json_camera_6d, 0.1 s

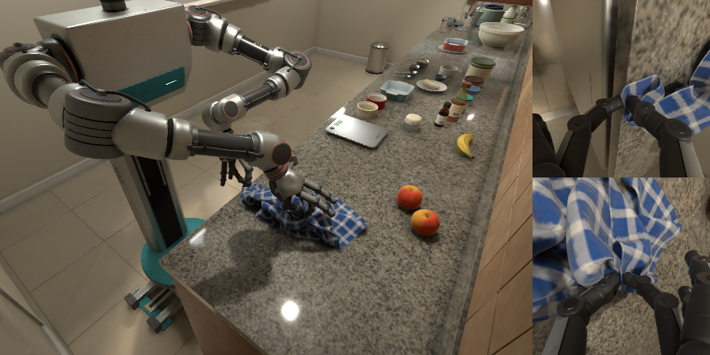R 107 92 799, 52 71 48, 81 -23 -54, 0, tips 0 -9 146, 23 78 145, 0 8 148, -23 78 145. L -71 12 974, 37 89 26, 68 -6 -73, 0, tips 0 14 146, 23 -103 129, 0 -3 148, -23 -98 133. Base. Camera 1569, 0 -76 -65
{"right": {"position": [0.107, 0.092, 0.799], "rotation": [0.269, -0.665, 0.697, 0.811, -0.235, -0.537], "gripper": 0.000, "thumb": [0.000, -0.009, 0.146], "index": [0.023, 0.078, 0.145], "middle": [0.000, 0.008, 0.148], "ring": [-0.023, 0.078, 0.145]}, "left": {"position": [-0.071, 0.012, 0.974], "rotation": [0.632, -0.447, 0.633, 0.683, -0.064, -0.728], "gripper": 0.000, "thumb": [0.000, 0.014, 0.146], "index": [0.023, -0.103, 0.129], "middle": [0.000, -0.003, 0.148], "ring": [-0.023, -0.098, 0.133]}, "base": [0.000, 0.000, 0.000]}

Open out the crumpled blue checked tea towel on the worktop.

{"right": {"position": [0.107, 0.091, 0.798], "rotation": [0.269, -0.665, 0.697, 0.811, -0.234, -0.536], "gripper": 0.000, "thumb": [0.000, 0.027, 0.122], "index": [0.023, 0.078, 0.146], "middle": [0.000, -0.042, 0.107], "ring": [-0.023, 0.078, 0.145]}, "left": {"position": [-0.071, 0.010, 0.972], "rotation": [0.632, -0.447, 0.633, 0.683, -0.064, -0.728], "gripper": 0.000, "thumb": [0.000, 0.003, 0.143], "index": [0.023, -0.101, 0.130], "middle": [0.000, 0.008, 0.142], "ring": [-0.023, -0.102, 0.129]}, "base": [0.000, 0.000, 0.000]}
